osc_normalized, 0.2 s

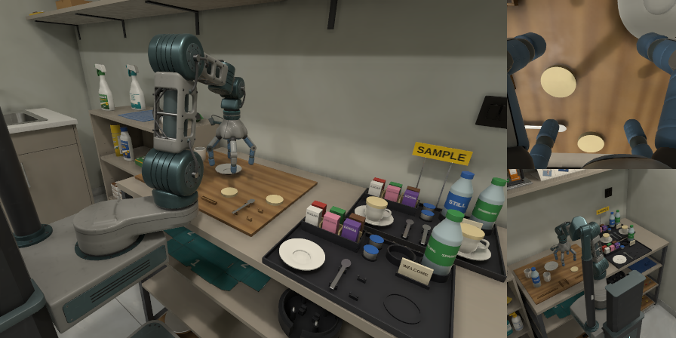R 513 -7 971, -1 0 -100, 72 -70 0, 123, tips 0 -71 157, 71 0 158, 0 71 158, -71 0 158. Base. Camera -165 -596 1319, 75 54 -39, 59 -80 3

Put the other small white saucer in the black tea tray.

[0.190, 0.221, -0.047, 0.000, 0.000, 0.000, -0.54, 0.000, 0.000, 0.000, 0.000, 0.000, 0.000, 0.000, 0.000, 0.000, 0.000, 0.000, 0.000, 0.000, 0.000, 0.000]
